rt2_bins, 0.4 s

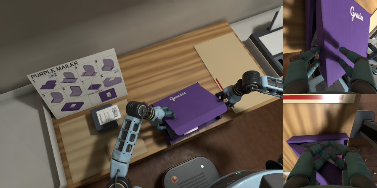R 438 -172 111, 0 24 -97, -100 -1 -1, 0, tips 19 -7 131, 19 6 131, -19 6 131, -19 -7 131. L 456 124 136, -25 -61 -75, 35 -78 52, 46, tips 19 31 131, 19 -31 131, -19 -33 131, -19 32 131. Base. Camera 292 326 1030, 35 -14 -93, -38 -92 0

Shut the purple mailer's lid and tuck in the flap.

0 123 128 109 128 128 128 255 128 128 128 128 128 128 128 128 128 128 128 128 120 127 110 120 121 112 150 128 128 128 128 128 128 128 130 127 128 128 128 128 128 128
